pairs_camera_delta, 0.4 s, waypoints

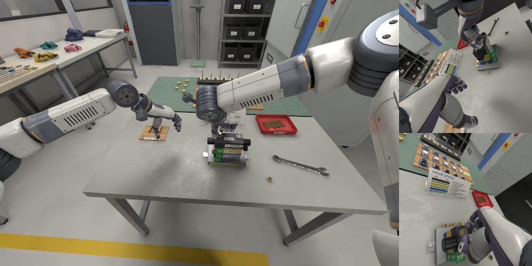R 80 6 591, -1 73 68, 65 -51 56, 5, tips 18 33 106, 18 61 108, 6 45 63, -10 43 56, -22 42 51. L -125 -4 596, 0 73 68, -85 36 -38, 71, tips 15 -4 125, 21 -89 126, 4 -89 126, -12 -90 122, -28 -92 108. Base. Head -2 43. Camera 532, 0 -73 -68

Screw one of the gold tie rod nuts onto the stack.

R: position x=-2 y=+2 z=+1 rotation rx=-0.4 ry=+37.1 rz=+34.1 grip=-5 thumb thumb_x=+1 thumb_y=+5 thumb_z=-2 index index_x=+1 index_y=-6 index_z=-3 middle middle_x=+0 middle_y=-1 middle_z=+1 ring ring_x=+0 ring_y=+0 ring_z=+0 little little_x=+0 little_y=+0 little_z=+0 | L: position x=+0 y=+0 z=+0 rotation rx=+0.0 ry=+0.4 rz=+0.3 grip=+1 thumb thumb_x=+0 thumb_y=+0 thumb_z=+0 index index_x=+0 index_y=+0 index_z=+0 middle middle_x=+0 middle_y=+0 middle_z=+0 ring ring_x=+0 ring_y=+0 ring_z=+0 little little_x=+0 little_y=+0 little_z=+0 | base forward=+0 left=+0 turn_left=+0.0
